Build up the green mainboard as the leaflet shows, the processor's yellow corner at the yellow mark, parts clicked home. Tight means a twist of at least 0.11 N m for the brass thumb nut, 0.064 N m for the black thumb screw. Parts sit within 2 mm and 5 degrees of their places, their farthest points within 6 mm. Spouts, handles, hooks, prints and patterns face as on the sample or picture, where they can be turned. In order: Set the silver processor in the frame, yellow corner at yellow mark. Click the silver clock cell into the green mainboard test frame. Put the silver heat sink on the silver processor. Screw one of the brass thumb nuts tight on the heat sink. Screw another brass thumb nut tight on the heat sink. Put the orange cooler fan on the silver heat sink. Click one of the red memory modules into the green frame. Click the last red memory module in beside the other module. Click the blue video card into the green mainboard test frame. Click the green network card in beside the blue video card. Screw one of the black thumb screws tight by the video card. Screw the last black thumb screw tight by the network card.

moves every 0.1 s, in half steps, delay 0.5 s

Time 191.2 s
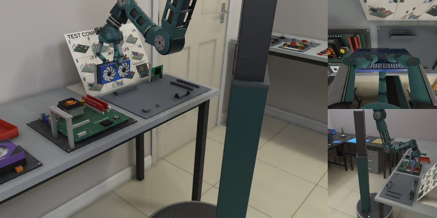C525 R447603571501600500595499530031t500478649i519511650m476514652e505569532

R468502396
R469506398497500500500
R472518404
R474530412
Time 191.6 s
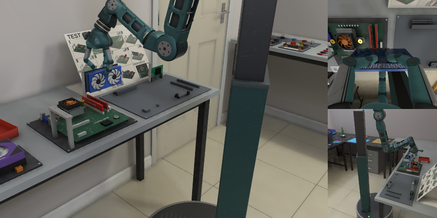C525 R440602549502600500595498530031t500478649i519511650m476514652e507571523

R482540434499498498500
R488544461
R495538481
R499528496
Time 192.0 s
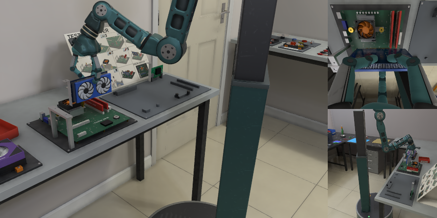C525 R433603526503600499595497530031t500478649i519511650m476514652e507571517

R500518500
R500510500
R500504500
hold
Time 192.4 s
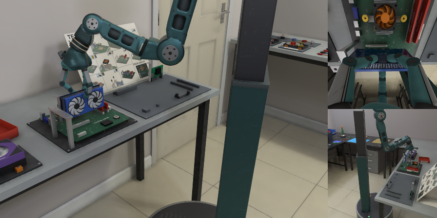C525 R428612511504600499595496531031t500478649i519511650m476514652e506571514

hold
hold
hold
hold
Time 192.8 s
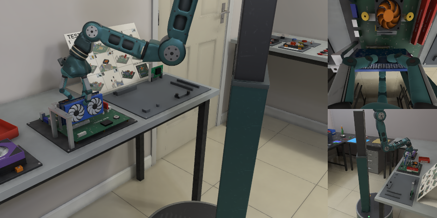C525 R428616510504600499595497531031t500478649i519511650m476514652e507571514

R503498500500502500500
R503500500
R501504502
R500508500
R500508500
R500508500
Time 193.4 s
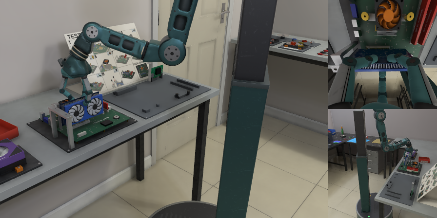C525 R428617510504600499595497531031t500478649i519511650m476514652e507571514

R500508500
R500508500
R500508500
hold
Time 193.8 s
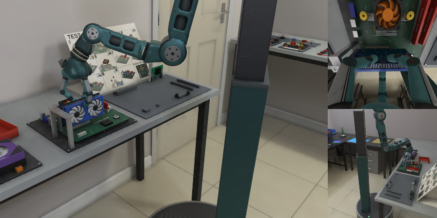C525 R428618510504600499595497530031t500478649i519511650m476514652e508571514

R501504502
hold
R501504502500500500500
hold
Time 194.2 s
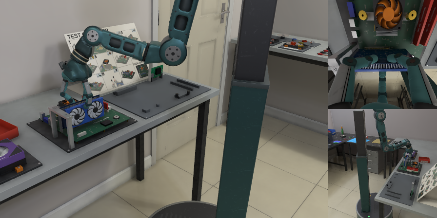C525 R428620510504600498595497530031t500479649i519511650m476514652e508571514

R501506502
R501510502
R501512502
R501514502
R501518502
R501520502
R501522502
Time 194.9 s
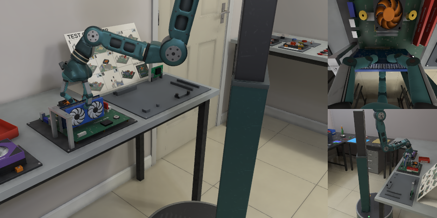C525 R428620510503600498595497530031t500479649i519511649m476514652e508571514

R501526502i472484481
R501522502
R501514502
R501508502
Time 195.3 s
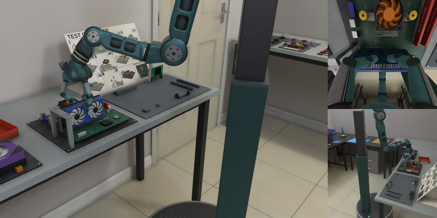C525 R428620510503600498595498530030t500479649i518511649m475514651e508571514

R501502502
R503498503
hold
hold
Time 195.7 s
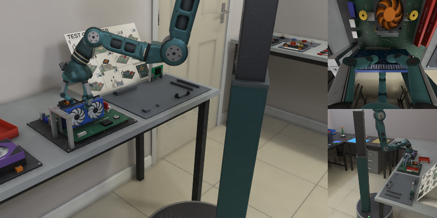C525 R428621510502600498595498530030t500479648i518511649m475514651e508571514

hold
Rt500513494i481489488m527484485
R501500502t500497501i498499499m509495497
Rt500486504i512507503m495503501
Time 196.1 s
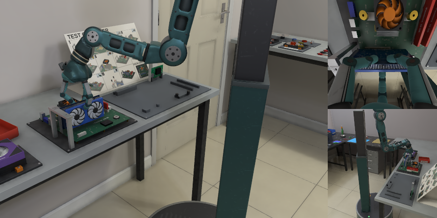C525 R428620510503600498595497530030t500479648i518510649m475514651e508571514

R501502502t500485503i513508503m493504501
Rt500485503i514508503m493504501
Rt500495501i507504502
Ri502501500m499501500
Rt500502500i499499500
